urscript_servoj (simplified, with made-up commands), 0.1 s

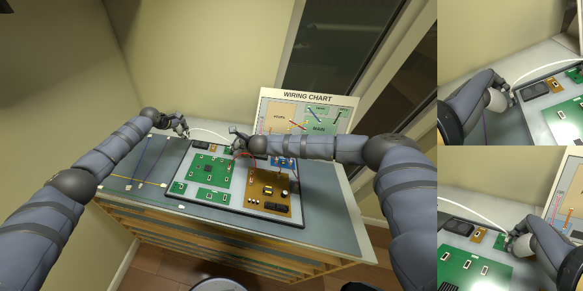R joints 77 39 -105 91 28 -42 119, 651 -130 67, 21 45 -87, 93 -37 3, 1, tips 16 37 124, 15 59 127, 7 45 63, -10 43 56, -22 42 51. L joints 64 17 -60 51 69 -50 11, 724 77 94, -9 -31 -95, -95 31 -1, 1, tips 16 -36 124, 16 -59 125, 7 -45 62, -10 -43 56, -22 -42 51. Torso joints 793. Base. Camera 130 -9 626, 70 -8 -71, -11 -99 0
right: servoj([1.3458, 0.6742, -1.8302, 1.5843, 0.4903, -0.7369, 2.0736])
right: rq_move(254)
right: set_thumb([0.016, 0.037, 0.124])
right: set_index([0.015, 0.059, 0.127])
right: set_middle([0.007, 0.045, 0.063])
right: set_ring([-0.010, 0.043, 0.056])
right: set_little([-0.022, 0.042, 0.051])
left: servoj([1.1207, 0.3029, -1.0425, 0.8867, 1.2100, -0.8785, 0.1872])
left: rq_move(252)
left: set_thumb([0.016, -0.036, 0.124])
left: set_index([0.016, -0.059, 0.125])
left: set_middle([0.007, -0.045, 0.062])
left: set_ring([-0.010, -0.043, 0.056])
left: set_little([-0.022, -0.042, 0.051])
set_torso([0.793])
set_base([0.000, 0.000, 0.0000])

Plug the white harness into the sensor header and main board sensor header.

right: servoj([1.4244, 0.6010, -1.8909, 1.5264, 0.6817, -0.8130, 1.9120])
right: rq_move(255)
right: set_thumb([0.016, 0.043, 0.122])
right: set_index([0.017, 0.050, 0.124])
right: set_middle([0.007, 0.045, 0.064])
right: set_ring([-0.010, 0.043, 0.057])
right: set_little([-0.021, 0.042, 0.052])
left: servoj([1.1217, 0.2994, -1.0427, 0.8808, 1.2108, -0.8784, 0.1850])
left: rq_move(255)
left: set_thumb([0.017, -0.046, 0.120])
left: set_index([0.018, -0.047, 0.121])
left: set_middle([0.007, -0.045, 0.063])
left: set_ring([-0.011, -0.042, 0.056])
left: set_little([-0.022, -0.042, 0.050])
set_base([0.000, 0.000, -0.0005])
